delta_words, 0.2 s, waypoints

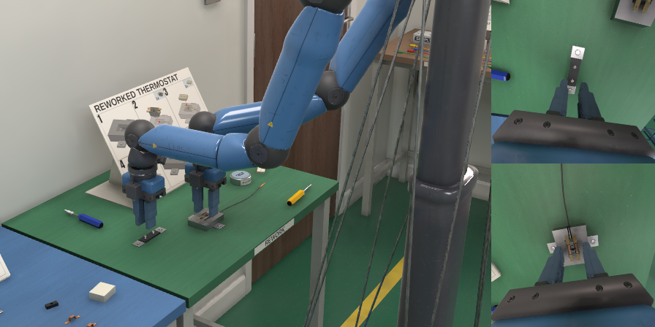R -96 875 1688, 0 100 0, 84 0 -55, 36. L -237 863 1598, 0 100 0, 84 0 -55, 22. Base. Camera 916, 0 41 91, 100 -1 0

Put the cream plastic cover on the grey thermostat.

R right 2 up 19 away 5 cw 1 L right 1 B500500500
